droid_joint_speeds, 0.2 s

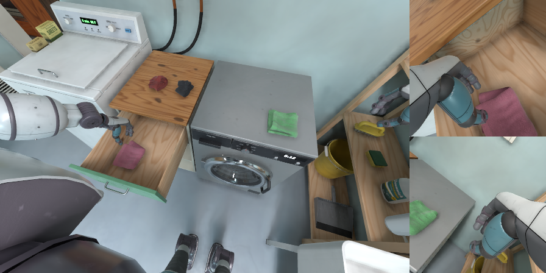R joints 22 61 4 118 57 -68 15, 630 -439 1081, 16 3 -99, 97 18 17, 27, tips 21 34 153, 30 82 154, 6 82 154. L joints 51 86 -80 102 57 -30 36, 443 573 745, -27 0 -96, -96 0 27, 53, tips 21 -21 153, 30 -95 155, 6 -95 154. Torso joints 532. Base. Head 17 58. Camera 139 20 1494, 50 15 -85, 30 -96 0

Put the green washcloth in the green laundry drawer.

[0.00, 0.00, 0.00, 0.00, 0.00, 0.00, 0.00, 0.78, 0.000, 0.000, 0.000, 0.000, 0.000, 0.000, 0.000, 0.000, 0.000, -0.04, 0.28, 0.08, 0.45, -0.55, 0.10, 0.59, 0.55, 0.000, 0.000, 0.000, 0.000, 0.000, 0.000, 0.000, 0.000, 0.000, 0.000, 0.000, 0.000, 0.00, 0.00, 0.00]
